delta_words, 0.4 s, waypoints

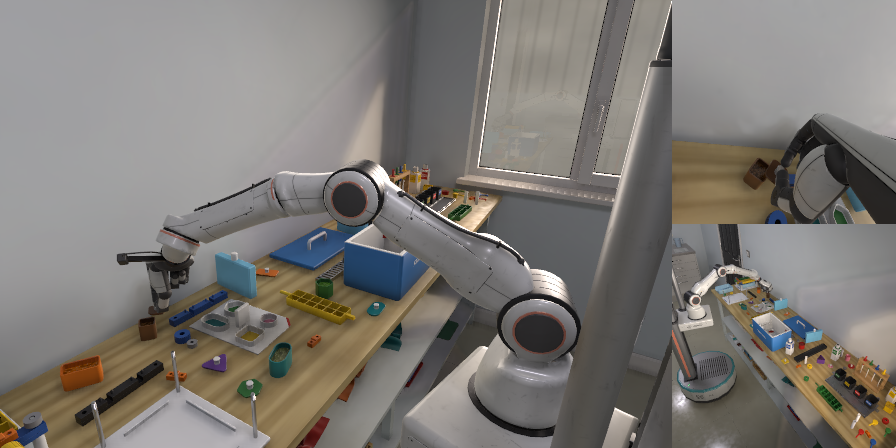R -446 580 930, -15 99 0, -49 -8 87, 0, tips 25 51 155, 26 79 157, 10 63 94, -14 60 83, -31 58 75. Base. Camera 666, 1 35 94, 100 -2 0

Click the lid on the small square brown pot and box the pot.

R left 14 down 8 near 3 tipaway 0t501505498i501495497m500501498r500501499l500500499 B500500500
